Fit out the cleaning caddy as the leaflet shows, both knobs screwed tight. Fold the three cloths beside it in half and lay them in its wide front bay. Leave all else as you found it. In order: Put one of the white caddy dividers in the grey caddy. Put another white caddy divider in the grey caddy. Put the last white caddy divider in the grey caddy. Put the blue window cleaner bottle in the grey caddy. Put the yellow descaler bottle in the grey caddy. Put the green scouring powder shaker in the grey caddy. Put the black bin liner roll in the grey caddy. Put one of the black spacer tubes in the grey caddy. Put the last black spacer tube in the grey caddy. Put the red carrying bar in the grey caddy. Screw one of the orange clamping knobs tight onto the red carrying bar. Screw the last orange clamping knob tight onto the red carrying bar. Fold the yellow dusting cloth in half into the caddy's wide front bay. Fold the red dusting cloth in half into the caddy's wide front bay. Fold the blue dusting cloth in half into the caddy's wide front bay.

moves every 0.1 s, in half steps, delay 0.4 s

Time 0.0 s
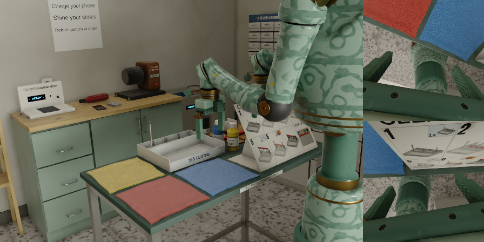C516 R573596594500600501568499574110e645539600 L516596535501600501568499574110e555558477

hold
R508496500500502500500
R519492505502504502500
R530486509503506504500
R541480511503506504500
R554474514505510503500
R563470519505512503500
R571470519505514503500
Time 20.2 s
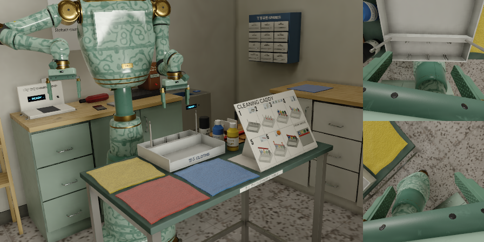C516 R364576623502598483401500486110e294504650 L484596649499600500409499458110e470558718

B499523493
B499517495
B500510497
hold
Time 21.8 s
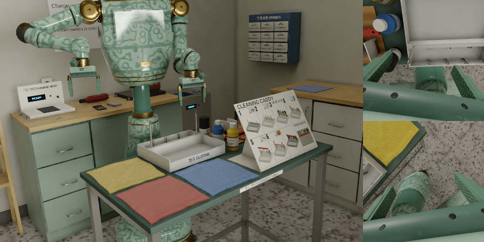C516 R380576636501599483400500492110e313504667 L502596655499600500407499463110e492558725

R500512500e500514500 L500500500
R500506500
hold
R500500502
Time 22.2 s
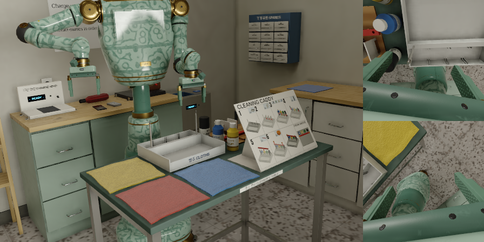C516 R380576636501599483400500492110e313504667 L502596655499600500407499463110e492558725

hold
hold
hold
Le527504503
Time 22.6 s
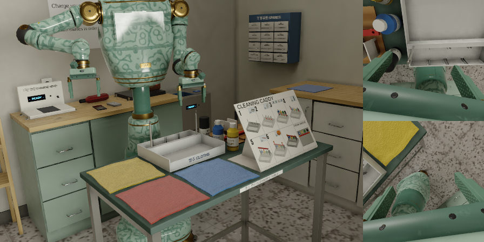C516 R380578635501599483400500492110e313506667 L502596655499600500407499463110e491559724

L500498500e565502508
L502498500e591494507
Le603482505
Le604474501
Le605464495
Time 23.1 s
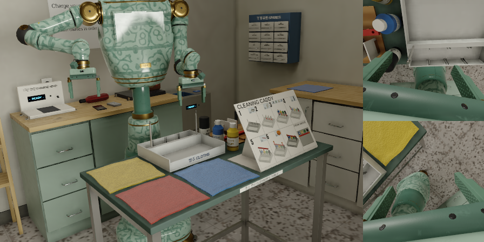C516 R380578636501599483400500492110e313506667 L502596655499600500407499463110e493560724

Le599456487
Le590448483
Le583442478
L502498500498500502500e575438476
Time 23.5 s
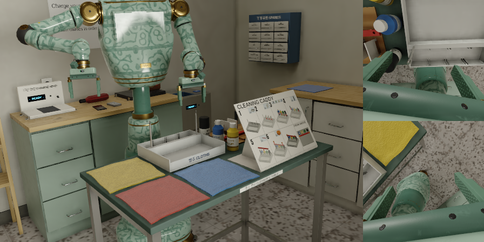C516 R380578636501599483400500492110e313506667 L502596655500600500407500463110e513557725

Le564436472
L500498500e557432467
Le548430464
Le540430464
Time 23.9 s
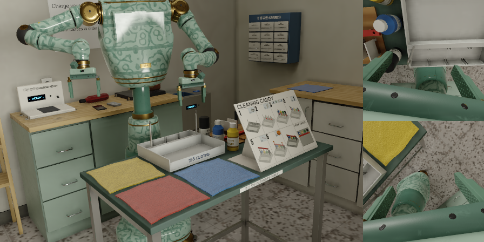C516 R380578636501599483400500492110e313506667 L502596655500600500407500463110e532546721

Le531428462
L500498500e525428461
Le517434462
hold
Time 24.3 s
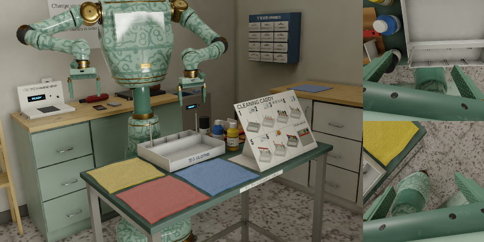C516 R380578636501599483400500492110e313506667 L502596655500600499407499463110e544533714

hold
hold
hold
hold
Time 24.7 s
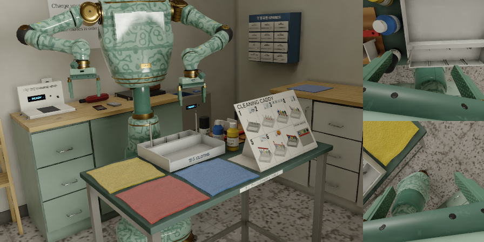C516 R380578636501599483400500492110e313506667 L502596655499600499407499463110e549518706

R500502500
R500506500
R500510502e500508498 L502498502e504500497
R500514502e500514498 Le506504497
R500518500e500518498 L500498500e506508497
R500522500e500522500 Le506510497
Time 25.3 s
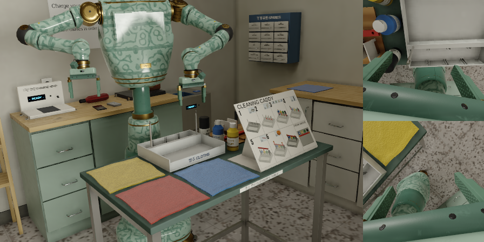C516 R380578636501599483400500492110e313506667 L502596655499600500407499463110e549517706

R500526500e500526498 Le507512497
R500530500e500530498 Le508514499
R500532500e500532498 Le510516498
R500534500e500534498 Le509516496
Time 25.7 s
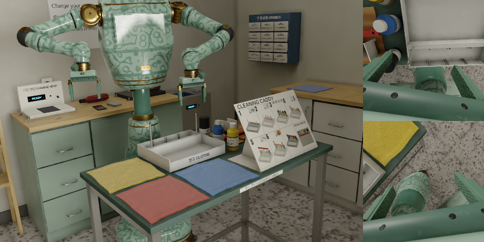C516 R381581636501599483400500492110e313509666 L502596655499600500407499463110e550518705

R500540502e500538498 Le509518496
R500540500e500538498 Le509518496
R500542500e500540498 Le509518496
R500544500e500542498 L498498502e509518494
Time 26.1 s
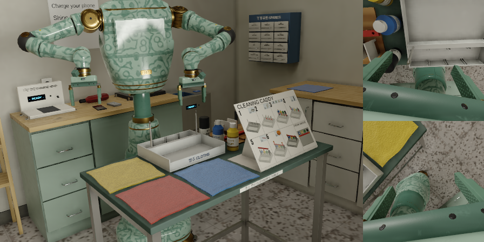C516 R380588635501599483400500492110e313515666 L502596655499600500407499463110e552521705

R500546502e500542498 Le509518494
R498546502e500542498 Le509518494
R498544500e500542498 Le507518495
R500544500e502542498 Le507518495
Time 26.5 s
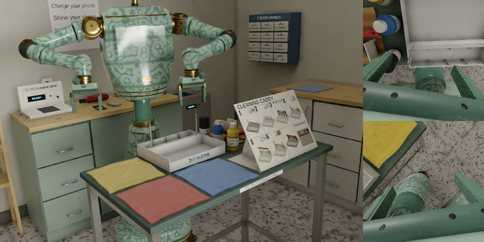C516 R380597635501599483400500492110e313524666 L502596655499600500407499463110e554525704

R500544502e501540496 Le507516495
R500544502e501540496 Le507518493
R500542500e499540496 Le507518493
R500538500e499536496 L500500500e507518493
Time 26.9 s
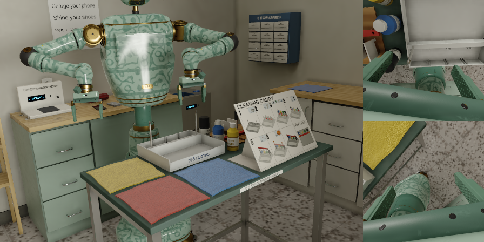C516 R380606636501599483400500492110e313533665 L502596655499600500407499463110e556529703

R500536500e499534494 Le507518493
R500532500e501530496 Le505514495
R500530502e501528496 Le503512495
R500526500e500524498 L500500500e503510495
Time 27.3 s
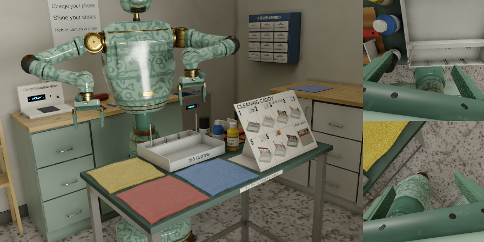C516 R380616636501599483400500492110e313541664 L502596655499600500407499463110e557532702

R498524500e499522496 Le503510495
R498518500
R500514500e502512498 L498502500e502506498
R500510502e502510498 Le500506498
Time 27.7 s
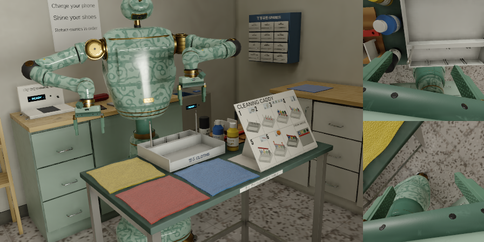C516 R381623636501599483400500492110e313548663 L502596655499600500407499463110e559535701

hold
hold
hold
hold
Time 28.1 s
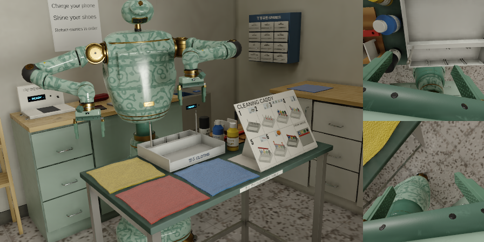C516 R380627635501598483400500492110e313551663 L502596655499600500407499463110e559537701

L508500513500498500460
L519502523500496500460
L527502534500492500462
L533502545500490500500
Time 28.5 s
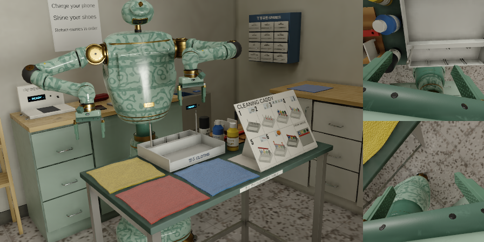C516 R380628636501598483400500492110e313552663 L502596655499600500407499463110e559537700

L543502553500490500500
L548502562500490500500
L553506567502488500500
L554510569502486498472
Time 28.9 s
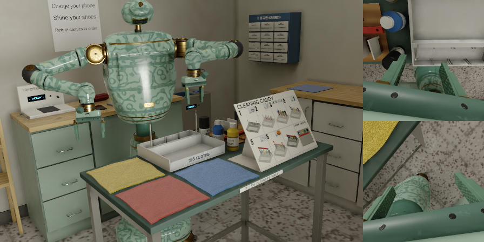C516 R380628636501599483400500492110e313552663 L506597660499600500409499459060e562537705

R500500500 L555522565502486498500
L552534561502488500500
L548546552500490500500
L545552542500492500500
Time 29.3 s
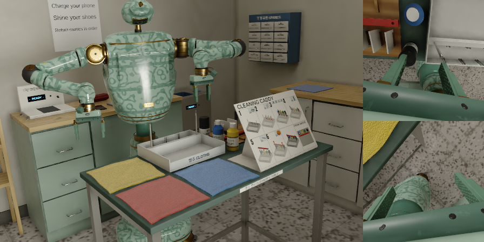C516 R380628636502599483400500492110e313552663 L517597673499600500412499452045e569537721

L537552534500494500500
L529550527500494500500
L527546523502494498500
L524540522
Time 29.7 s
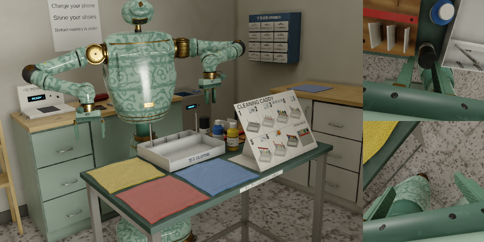C516 R380628636502599483400500492110e313552663 L528605685499600499417499445032e571540740

L519532517500498500500
L515524514498496500500
L510518510
L508512509
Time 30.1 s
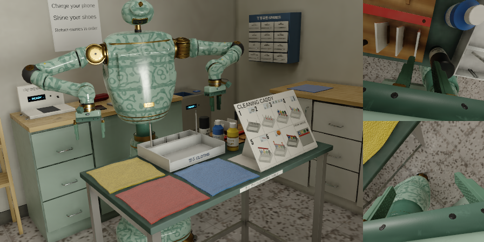C516 R380628636501599483400500492110e313552663 L534616690500600500419500442032e571542749

hold
hold
L500500500
hold
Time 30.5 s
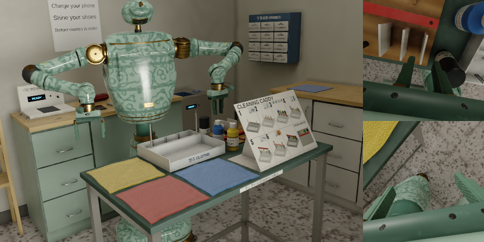C516 R380628636501599483400500492110e313552663 L537621693500600500420500440032e570542753

L500502500
L500510500
L500520498
L500534498
L500544500502500500500
L500548500
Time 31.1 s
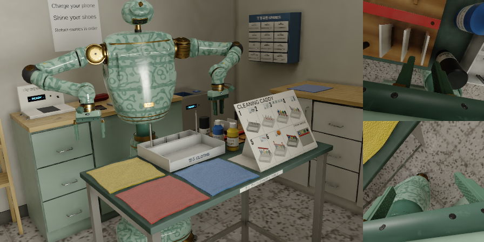C516 R380628636501599483400500492110e313552663 L538621693500600499420500440032e570542754

L500548498500498500500
L500542498
L500532500
L500524500
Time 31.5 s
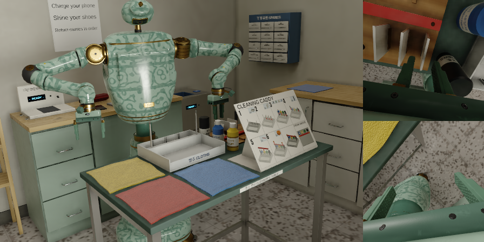C516 R380628636501599483400500492110e313552663 L538628693500600500420500440032e570545751

L500516500
L500508500
hold
hold
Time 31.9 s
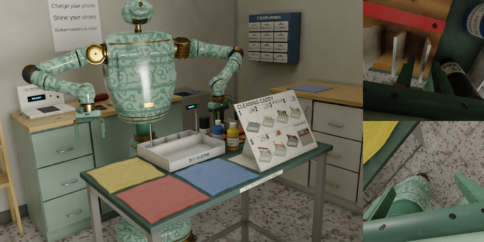C516 R380628636501599483400500492110e313552663 L537637693500600500421500439032e570549748

hold
L500498500500500500468
hold
hold
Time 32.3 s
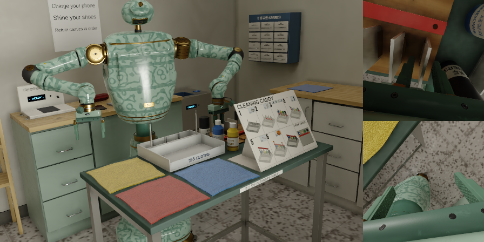C516 R380628636501599483400500492110e313552663 L537640692500600500421500439032e570550747

hold
hold
hold
L500486500
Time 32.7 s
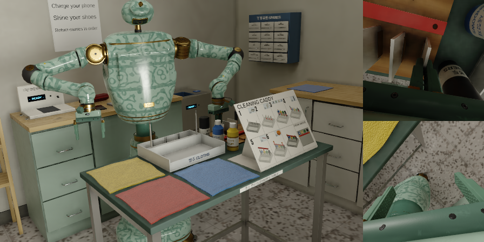C516 R380628636501599483400500492110e313552663 L537639692500600500421500439004e570550747

L500472500
L500456502
L500444502
L500428500
L498420500
L498412500
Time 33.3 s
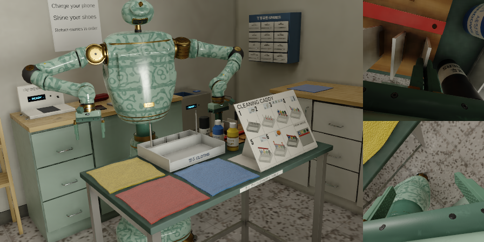C516 R380628636501599483400500492110e313552663 L537637692500600500421500439004e570548748

L494412499
L477422494
L453440488
L432466482
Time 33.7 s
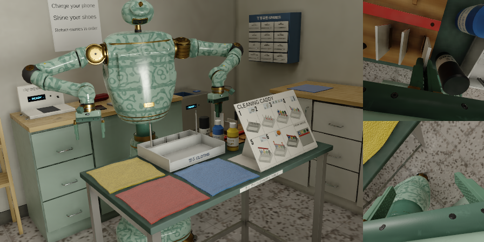C516 R380628636501599483400500492110e313552663 L538622692500600500421500439004e570543753

L418488477500502500500e507504417
L412498476
L412498474
L415500469
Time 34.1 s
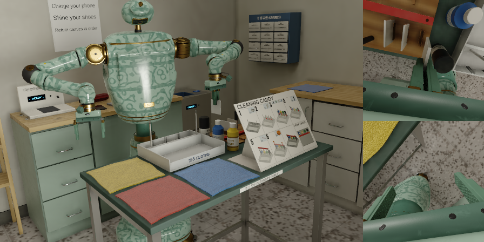C516 R380628636501598483400500492110e313552663 L533606692500600500421500439004e571540752

L418500465
L423498459
L428498454
L439500455498500502500
